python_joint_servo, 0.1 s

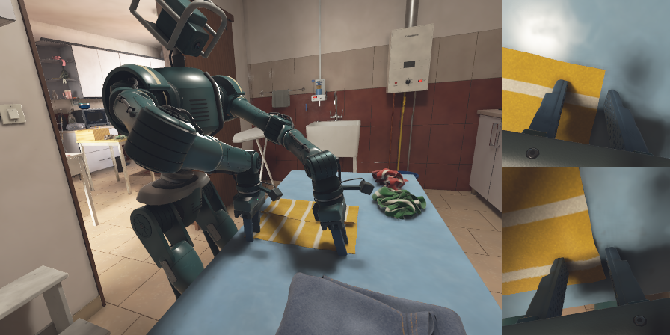R joints 77 38 -113 125 -117 69 -87, 299 -119 813, 0 3 -100, 0 -100 -3, 40. L joints 66 -18 -83 39 51 -76 60, 538 -115 815, 24 4 -97, 0 -100 -4, 39. Torso joints 416. Base. Camera 573 -694 1172, -40 88 -25, 91 40 -8
right.servo_j([1.344, 0.669, -1.976, 2.173, -2.046, 1.212, -1.522])
right.gripper.move(0.040)
left.servo_j([1.144, -0.311, -1.454, 0.679, 0.887, -1.320, 1.042])
left.gripper.move(0.039)
torso.move(0.416)
base.move(0.000, 0.000, 0.000)

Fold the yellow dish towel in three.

right.servo_j([1.341, 0.670, -1.977, 2.168, -2.046, 1.206, -1.527])
right.gripper.move(0.039)
left.servo_j([1.141, -0.319, -1.453, 0.657, 0.887, -1.309, 1.033])
